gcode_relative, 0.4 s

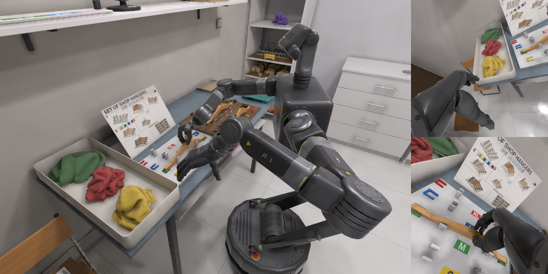R 521 -50 101, 1 0 -100, 91 -41 1, 16, tips 14 32 125, 24 63 125, 6 63 125, -10 43 56, -22 42 51. L 356 382 294, 0 0 -100, -100 0 0, 96, tips 15 12 123, 21 -106 124, 4 -106 125, -13 -107 122, -28 -104 102. Base. Camera 250 896 806, 14 -81 -57, -99 -17 0

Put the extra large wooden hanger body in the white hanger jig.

T1 G91 G1 X0.1 Y0.0 Z2.6 A0.0 B0.0 C0.0 S26.4
T1 M100 (thumb) -0.1 -1.5 -0.1
T1 M100 (index) 0.0 1.6 0.0
T1 M100 (middle) 0.0 1.7 -0.3
T1 M100 (ring) 0.2 -1.7 7.3
T1 M100 (little) 0.5 -1.7 6.3
